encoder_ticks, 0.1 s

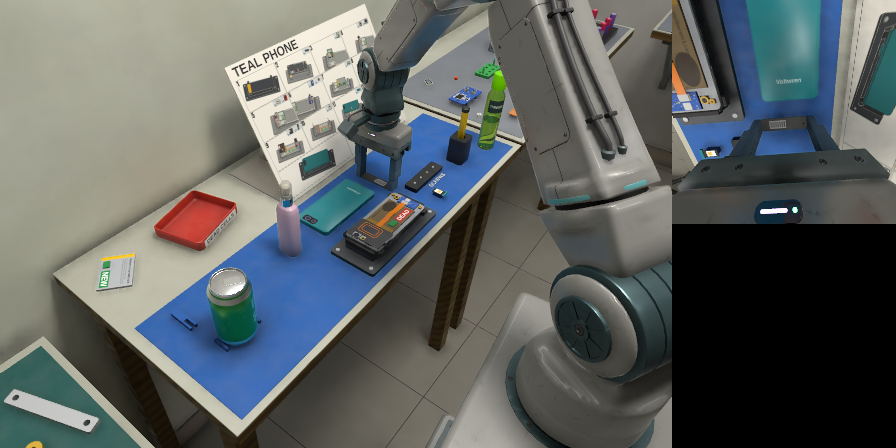R joints 33 41 -1 99 2 41 -120, 502 -297 752, 0 0 -100, 100 -9 0, 64. Torso joints 405. Base. Camera 120 431 1359, 41 -62 -67, -84 -55 0
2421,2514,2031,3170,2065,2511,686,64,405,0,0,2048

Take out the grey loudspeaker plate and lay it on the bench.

2420,2517,2031,3170,2065,2508,687,54,405,0,0,2048
